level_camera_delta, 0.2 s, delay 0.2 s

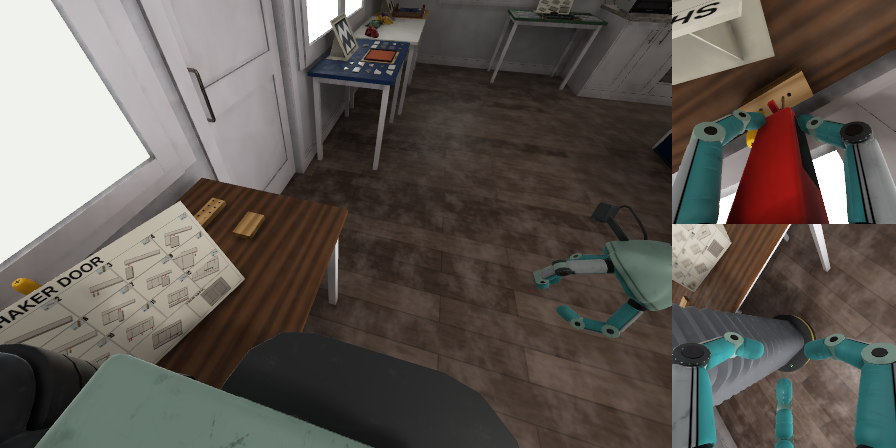R 352 387 195, -55 82 16, 82 57 -10, 47, tips 0 -32 133, 27 16 132, -27 16 133. L -738 476 208, -7 100 2, -33 -1 -94, 41, tips 0 25 145, 26 -16 146, -26 -17 145. Base. Head 16 48. Camera 726, 0 75 67, 100 0 0

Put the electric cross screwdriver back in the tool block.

R500500500500500500501t500500500i500500500m500500500 L469534501498500493485t499488495i466510482m531511485 B500500500
